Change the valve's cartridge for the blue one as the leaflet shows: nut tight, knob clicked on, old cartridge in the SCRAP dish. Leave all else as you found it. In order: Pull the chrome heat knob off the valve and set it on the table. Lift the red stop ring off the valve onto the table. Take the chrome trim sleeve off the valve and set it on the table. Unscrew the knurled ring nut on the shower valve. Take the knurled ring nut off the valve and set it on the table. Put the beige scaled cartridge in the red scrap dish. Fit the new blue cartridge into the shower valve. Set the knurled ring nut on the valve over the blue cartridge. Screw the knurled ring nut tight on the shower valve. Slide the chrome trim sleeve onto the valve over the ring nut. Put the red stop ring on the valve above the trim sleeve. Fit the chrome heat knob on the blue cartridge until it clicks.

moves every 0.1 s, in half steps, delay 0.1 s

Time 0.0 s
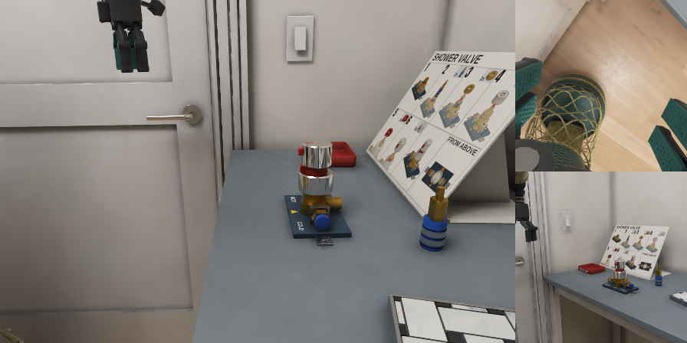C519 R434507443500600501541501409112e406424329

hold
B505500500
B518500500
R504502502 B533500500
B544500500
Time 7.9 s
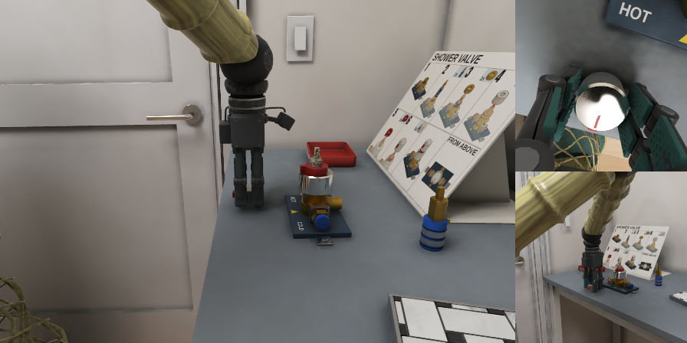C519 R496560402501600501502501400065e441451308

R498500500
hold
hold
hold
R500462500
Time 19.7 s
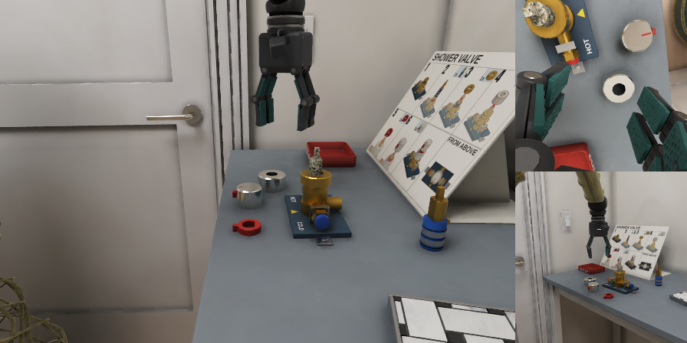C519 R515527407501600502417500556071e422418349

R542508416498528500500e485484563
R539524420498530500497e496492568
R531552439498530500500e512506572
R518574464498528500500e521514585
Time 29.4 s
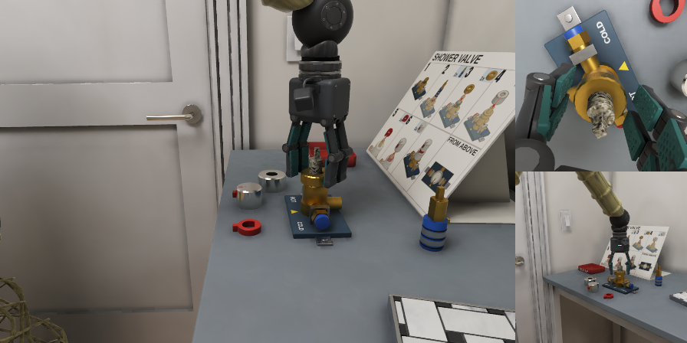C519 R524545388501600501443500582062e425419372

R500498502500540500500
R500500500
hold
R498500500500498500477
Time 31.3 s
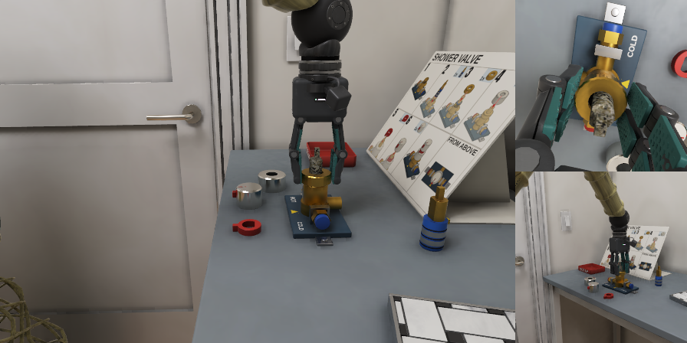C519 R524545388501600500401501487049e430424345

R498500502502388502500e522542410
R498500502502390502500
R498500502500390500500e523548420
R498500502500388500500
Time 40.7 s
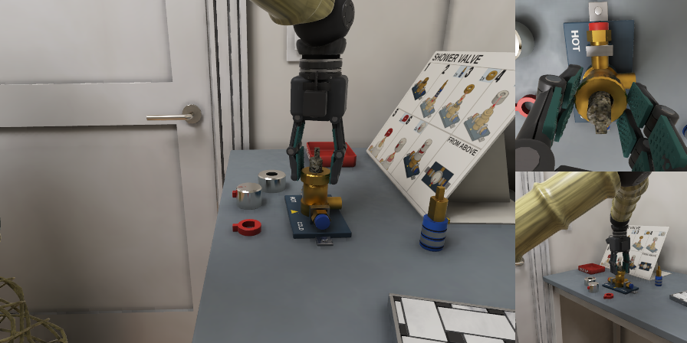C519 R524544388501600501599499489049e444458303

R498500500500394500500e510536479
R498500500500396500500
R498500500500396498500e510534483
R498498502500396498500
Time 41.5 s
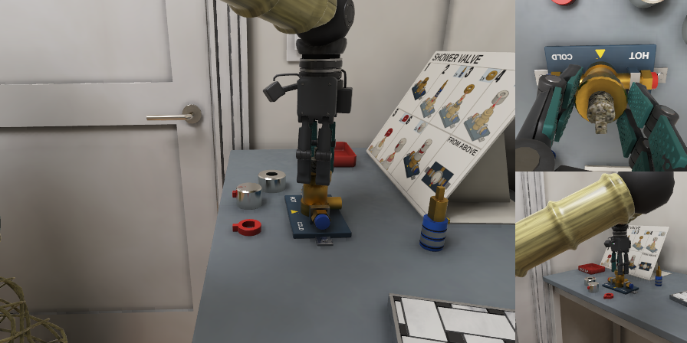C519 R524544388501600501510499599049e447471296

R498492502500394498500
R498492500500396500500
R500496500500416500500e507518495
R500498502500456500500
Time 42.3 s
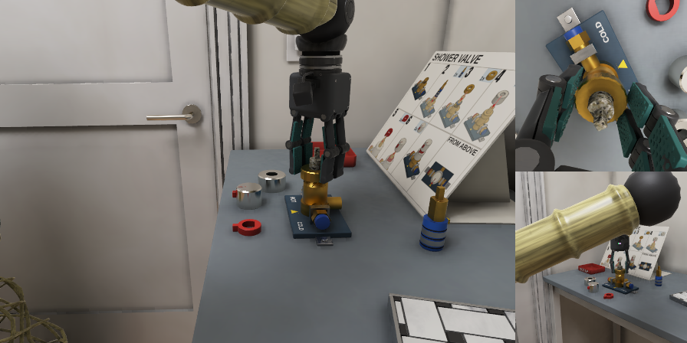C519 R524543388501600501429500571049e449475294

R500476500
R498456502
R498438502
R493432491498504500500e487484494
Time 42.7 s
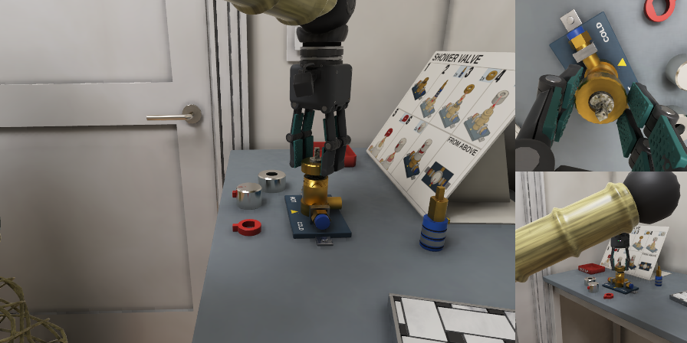C519 R524537388501600501429500571049e447472295

R484434468498510500500
R472450443500516500500
R460474423500516500500
R456494412500516502500
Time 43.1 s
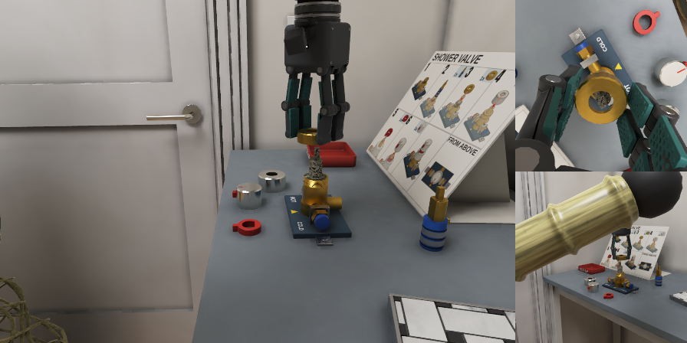C519 R519525379502600501436500577049e440473285

R454504410500516502500
R455518414498516502500e454560424
R460540423498518502500
R471564440498520502500
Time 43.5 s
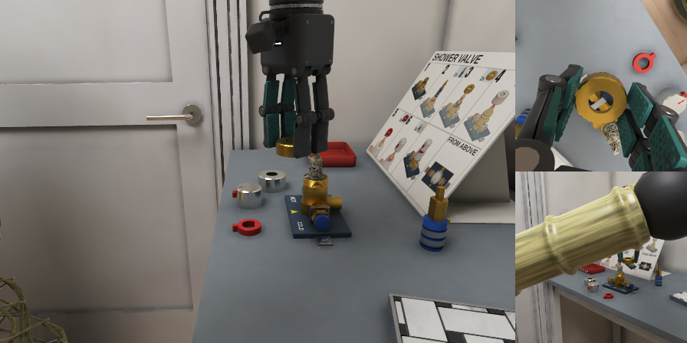C519 R510527360502600501445500584049e430486268

R480584464500518502500
R488596483500516502500
R494598495500516500500
R498588500500512498500
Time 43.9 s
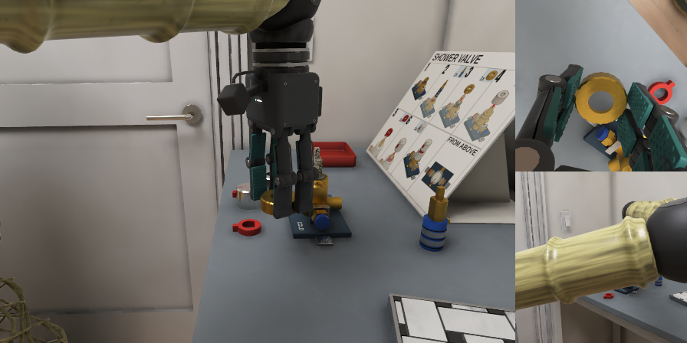C519 R506546353500600501457499590049e427496263

R498572502500506500500
R498550502500502500500
R498528502e500516496
R500512500
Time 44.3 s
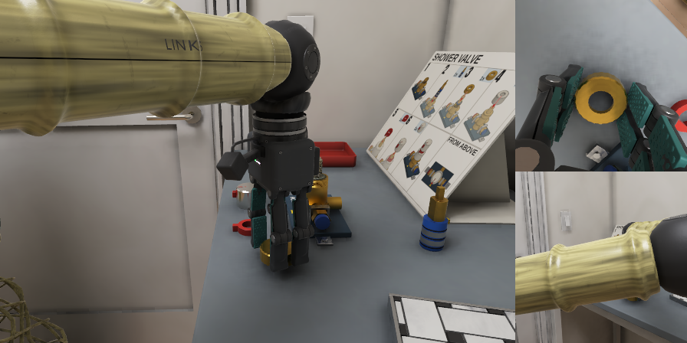C519 R506561353500600501461500592049e427499262

R500504500
R500502502500500500518
hold
hold
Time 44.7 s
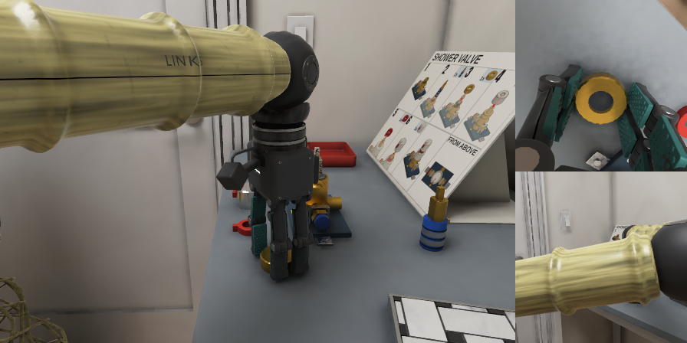C519 R506562353501600501461499592054e427500262

hold
hold
hold
R498472502
R498442502
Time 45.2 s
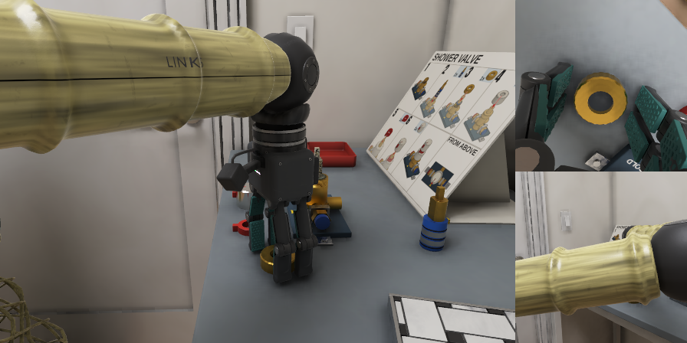C519 R506562353500600501461499592067e427499262

R500414502500506500500
R500400502500512500500
R502394504500514500500
R505396513500516500495e508456521
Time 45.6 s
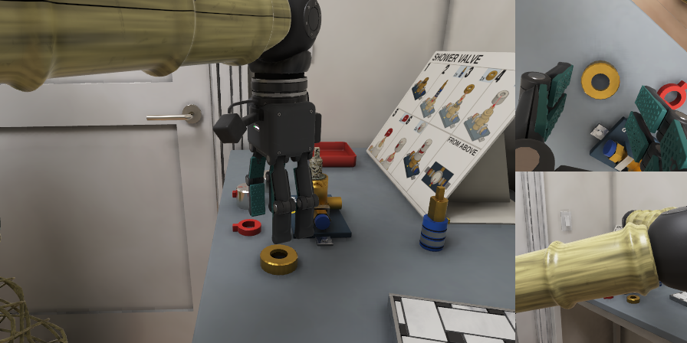C519 R506543353501600501466499594067e426493263

R516408536498518500500e520440538
R528424557498520500490e532428556
R537452579500518502500
R544476592500516500493
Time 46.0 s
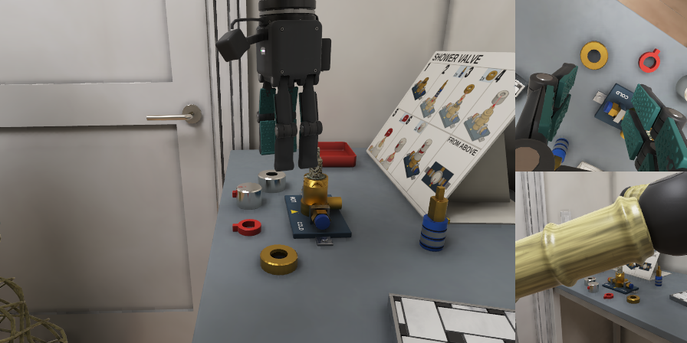C519 R511524362501600501480499598055e433478274

R547494596500516500500
R546504594500516500497
R537530581500516498500
R529558562500516498500e537500548
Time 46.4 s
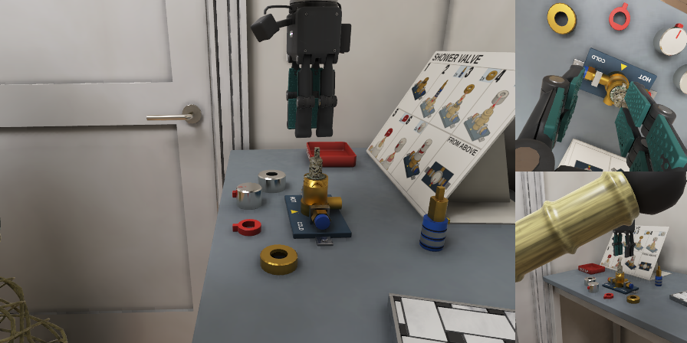C519 R521523382500600500492500600044e443467293

R517580532502510498500e528522521
R507588511e516528500
R498562500e507522491
R496528500
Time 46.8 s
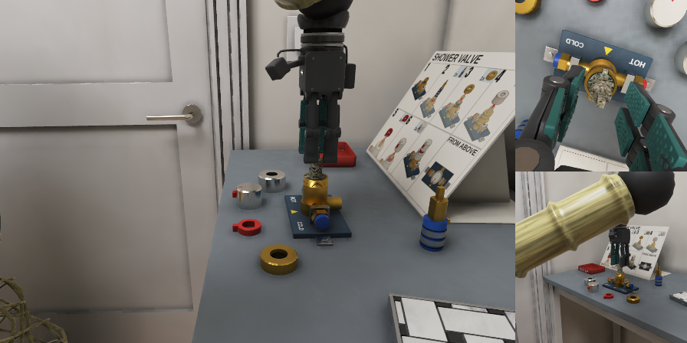C519 R524540388500600500498500600044e447471296

R498508500
hold
hold
R500500500500500500466
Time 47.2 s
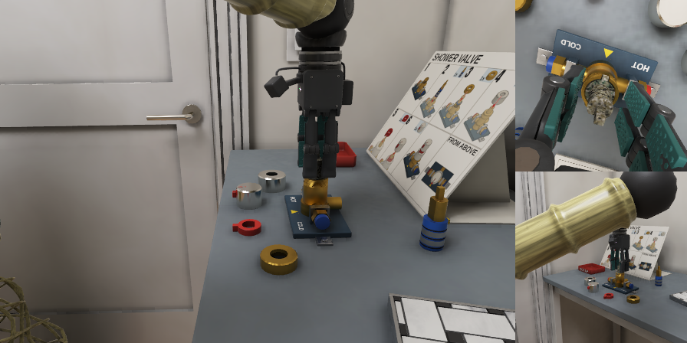C519 R524542388501600501498499600044e448472295

hold
R498498502
hold
hold
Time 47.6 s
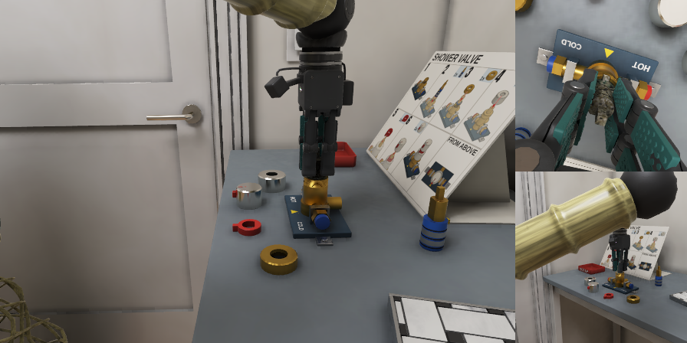C519 R524542388501600501498499600020e447472295

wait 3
R500490500
R500478500
R498460502
R498442502
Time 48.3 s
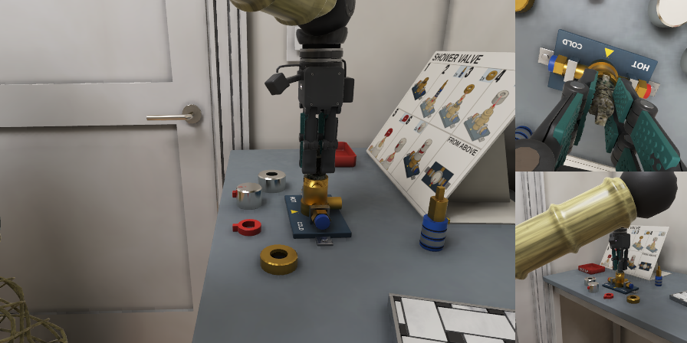C519 R524539388501600501498499600020e447470295

R500428502e491480505
R501424506e495478511
R508432533e504470535
R515444564e517464562
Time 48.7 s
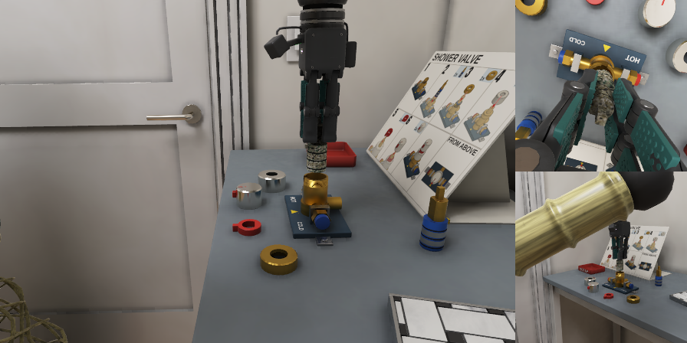C519 R524524389501600501498499600020e446465299

R522468591498498500500e531468584
R526488604e538476593
R528500608e537484597
R528500610
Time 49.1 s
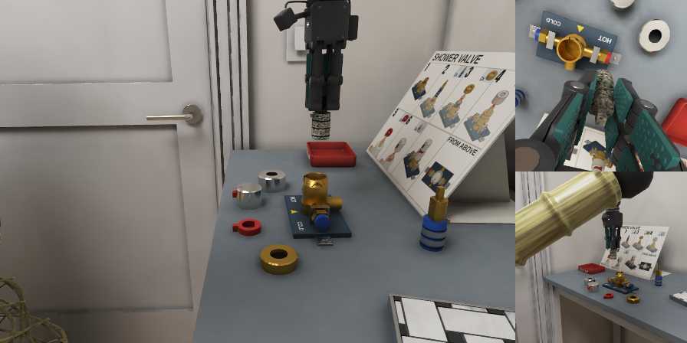C519 R529518409500600500497500600020e453459319

R528500610500498498500
R528500612
R528500612
R528500610502498498500e526512606
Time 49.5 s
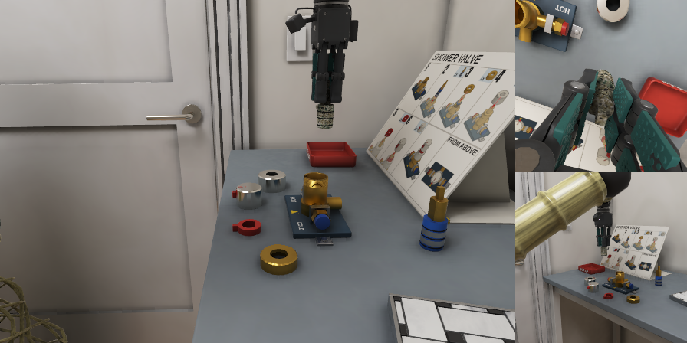C519 R535518432500600500496500600020e460458343

R528500610e524518605
R528504608e520520611
R528516606e516526610
R525534599500498498500e517536603
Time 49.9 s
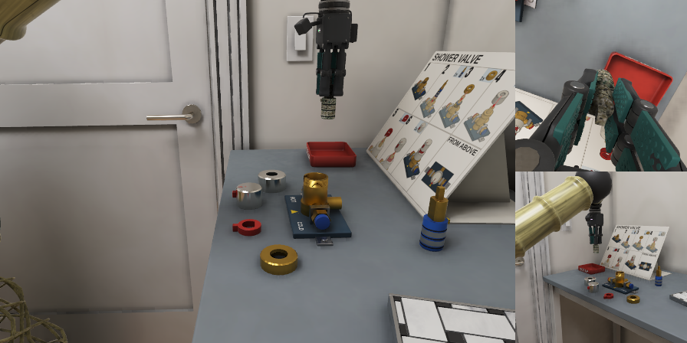C519 R542518456500600501495499600020e464463367

R519562577
R515586548
R508580521
R502556504
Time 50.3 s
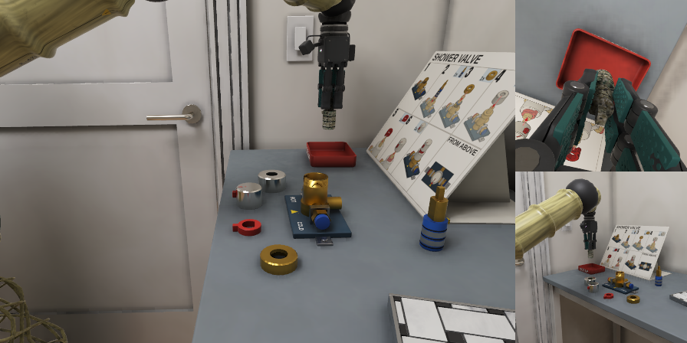C519 R546533471500600500494500600020e468471380

R498526500
R500508498
R500500498500498500500
hold
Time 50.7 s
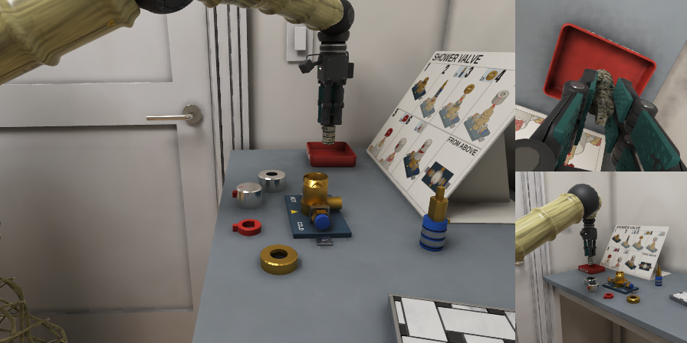C519 R546538471501600501494499600020e468472379

hold
hold
hold
R500500500
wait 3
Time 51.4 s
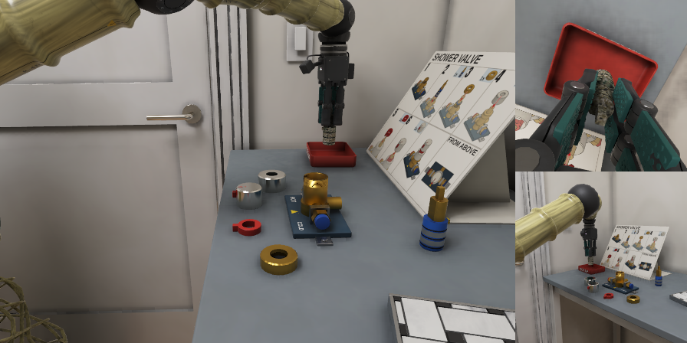C519 R546538471501600501493499600020e468472379

R498528500
R498554500
R500550500e511524493
R500522500
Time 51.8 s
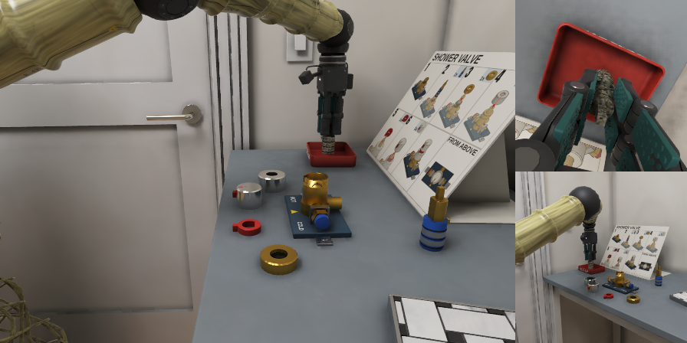C519 R546547471501600501493500600020e470475378

R498504500
R498502500500500500518
R500504500
hold
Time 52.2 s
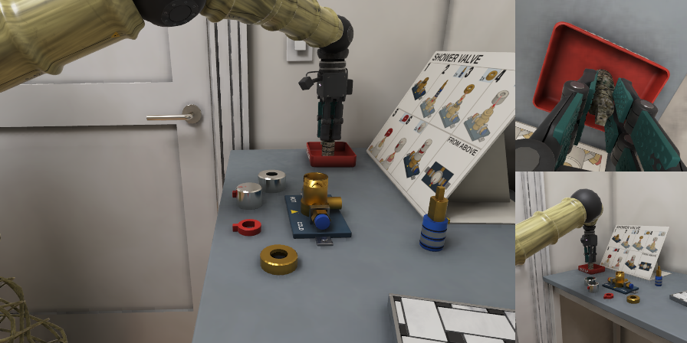C519 R546548471501600501493499600034e470476378

hold
hold
hold
R500482500
R500460500
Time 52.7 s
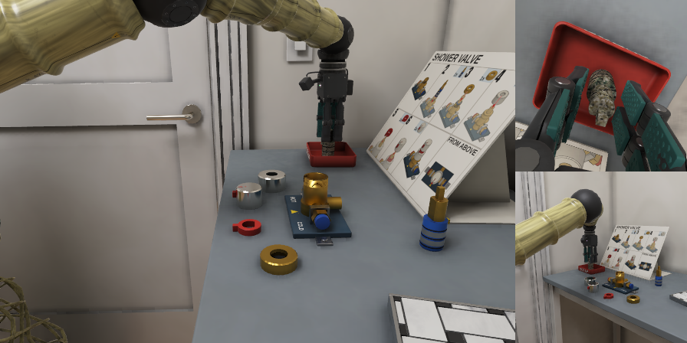C519 R546548470501600501493499600038e470476378

R498436502
R500422498500500500506
R503420476
R508430449e490474461
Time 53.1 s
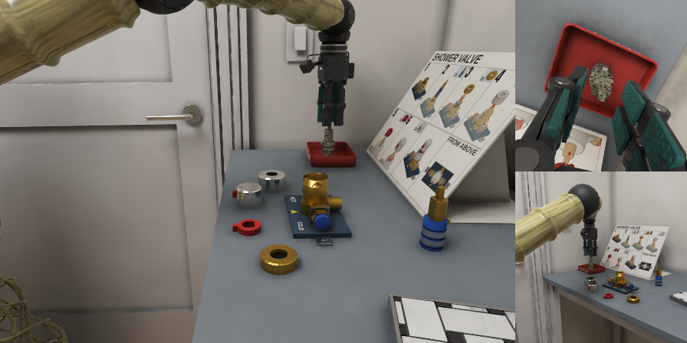C519 R546534470501600501493499600044e467469377

R513458419e497484433
R515486403500498500500e499490419
R516498397e497494415
R516500397e495498417
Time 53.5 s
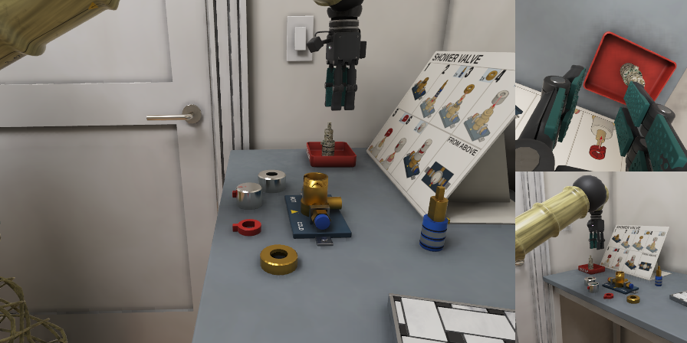C519 R549526452501600501492499600044e466467361

R516498397e495498419
R516500397e493500423
R516500397e490504424
R516498397500498500500e488506426
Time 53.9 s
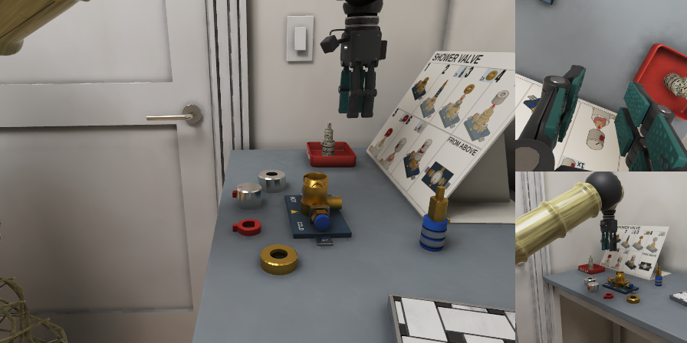C519 R552527429501600501492499600044e465467343

R516498397e488506428
R516498397e488508432
R516498397e485508436
R514500397498498500500e485510438
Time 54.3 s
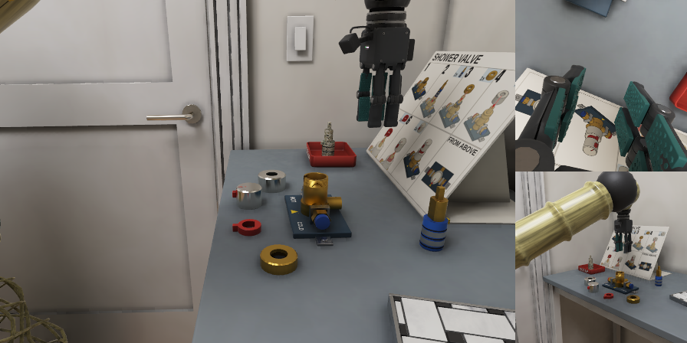C519 R556526406501600502491499600044e462468328

R516498397e485512440
R516498397e486512444
R516498397e484514446
R516502397e486516448
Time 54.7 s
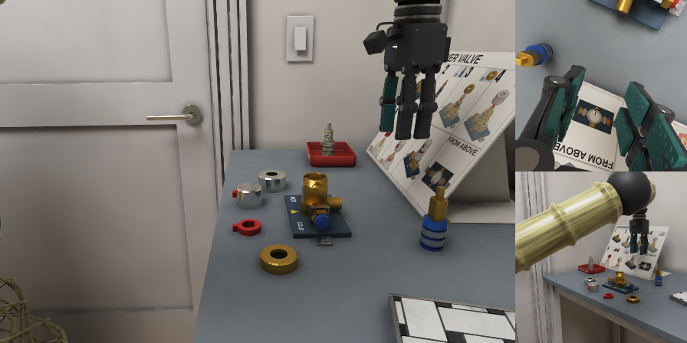C519 R559527383501600501491499600044e458471315

R515518405500498500500
R511536421
R505544452
R502540482
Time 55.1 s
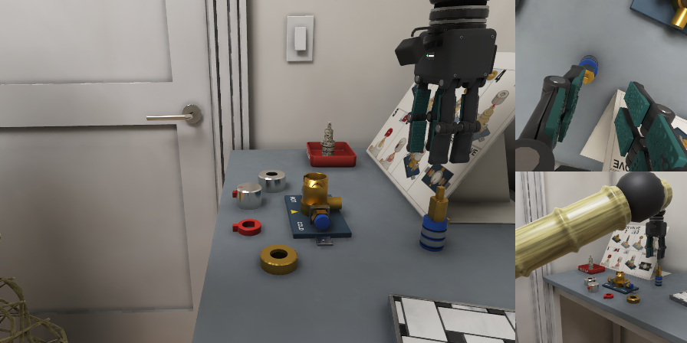C519 R562532364501600502490498599044e456476306

R500524498
R498506502498500500500
hold
hold
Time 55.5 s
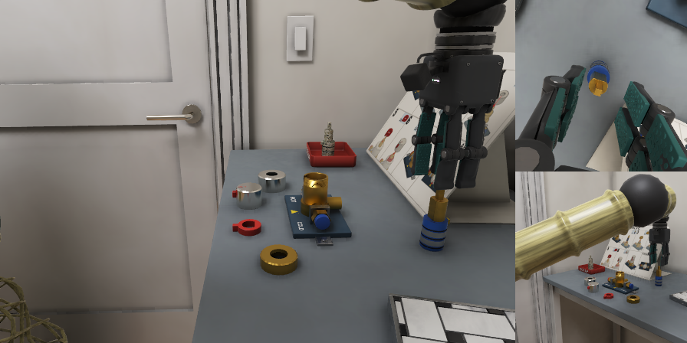C519 R562536363501600501489499599044e456477305

hold
hold
R500498502
hold
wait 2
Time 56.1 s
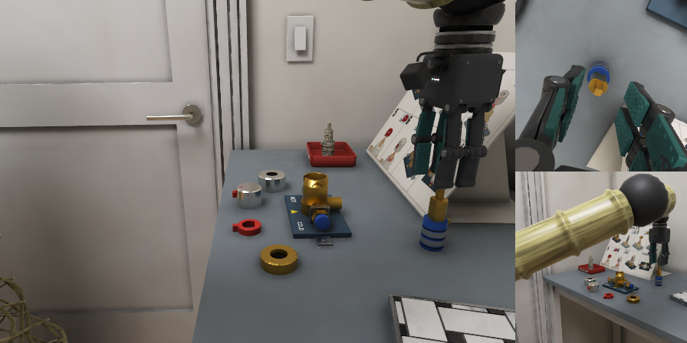C519 R562536363501600501490499599044e456477305

R498518498500504500500
R498540496500508500500
R498554496e505524491
R500552498500502500500e507526493
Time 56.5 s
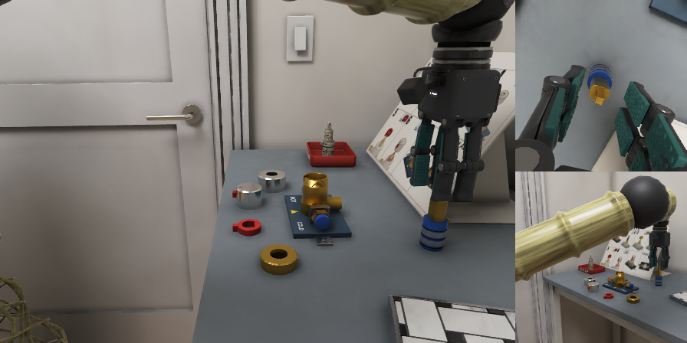C519 R562544362501600501493499600044e457479304

R498538500
R498518502
R498504504
hold
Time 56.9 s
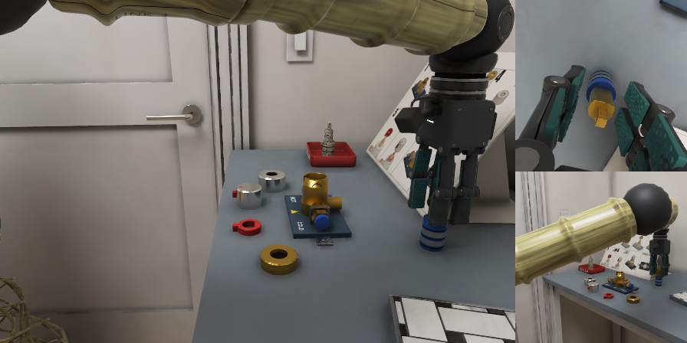C519 R562549362501600501493499600044e457482304

hold
R500498500500500500466
hold
hold
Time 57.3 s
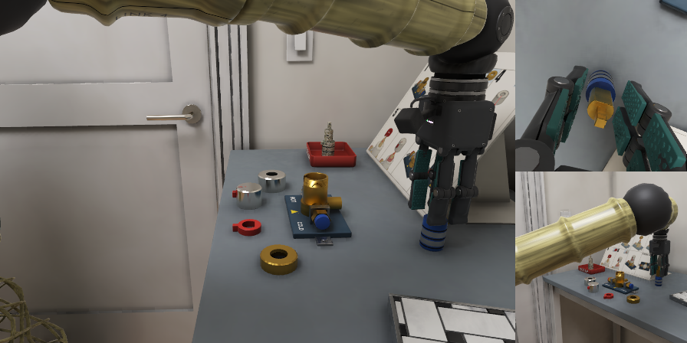C519 R562549362501600501493499600020e457482304

hold
hold
hold
R498476502
R498454502500506500500
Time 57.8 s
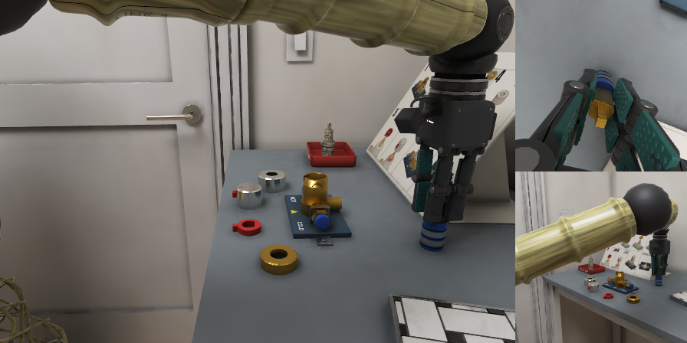C519 R562548362501600501493499600020e457481304

R498440502500538500500
R496438504500570500500e493470509
R491440507500584500500e489468507
R485448510500588500500e487466507
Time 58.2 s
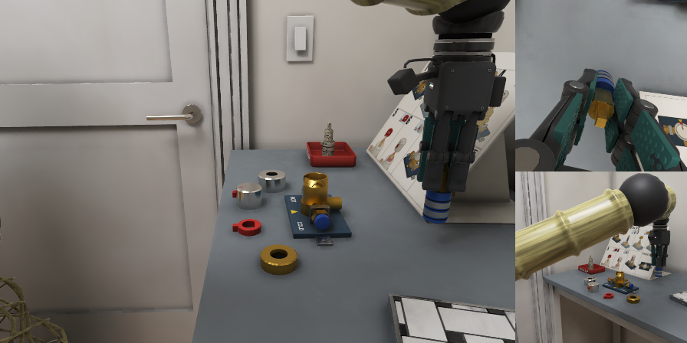C519 R561535363501600501536499593020e455475305

R478454514500588502500e485466506
R474460517500588502500e485468504
R469470521500586500500
R465476524500586500500
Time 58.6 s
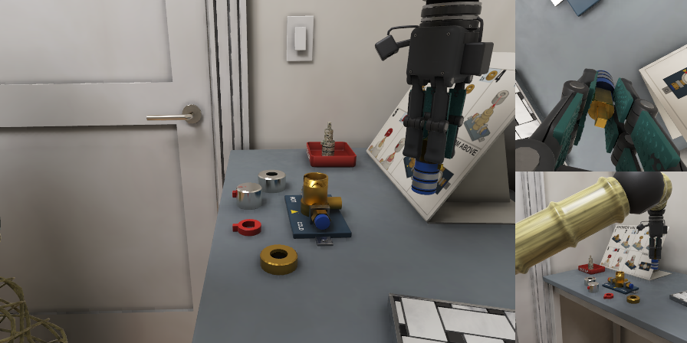C519 R556527366501600501586499551020e452467306

R456482529500586502500
R452486533500586502500e478468498
R450492535500586500500e478470496
R446496534500586500500e476466499
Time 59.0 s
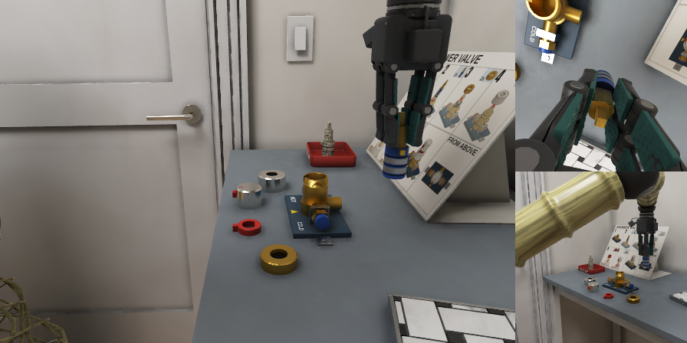C519 R546525373501600500599499489020e447460306

R446498536502586502500e473462503
R443498538502588502500e475460507
R443496538500588502500e473458511
R444498536500586502500e472456515
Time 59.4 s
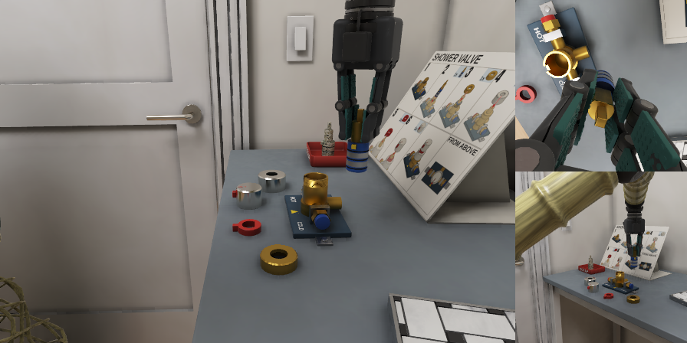C519 R534525381501600501572500431020e441451307

R448500536500586500500e472454519
R452502533500586500500e473454523
R465514524500578502500
R481522512502562502500
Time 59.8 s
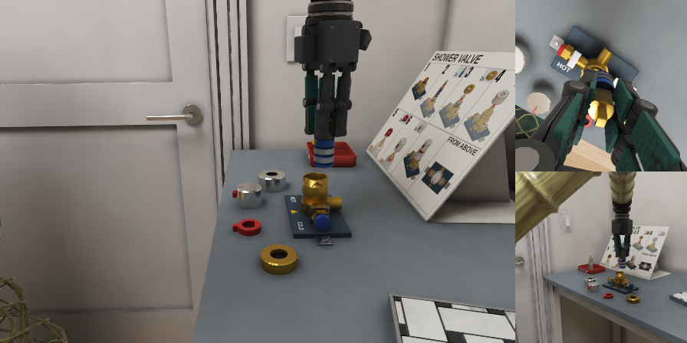C519 R525527388501600500518500402020e435441312

R493516505502534500500
R498504500500512500500
hold
R500498502
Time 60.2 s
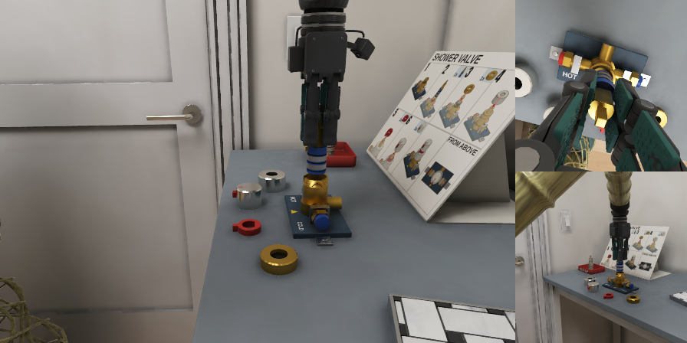C519 R524529388500600501502501400020e435439314

R500500502
R500504500500498500500
R498506500
R498510500
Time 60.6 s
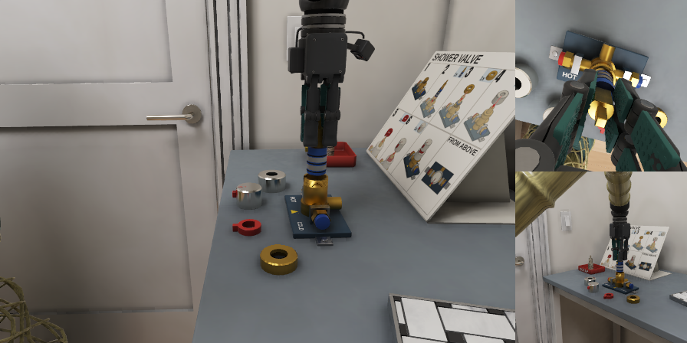C519 R524530388500600501503501400020e435440314

R498512502
R500508502
hold
hold
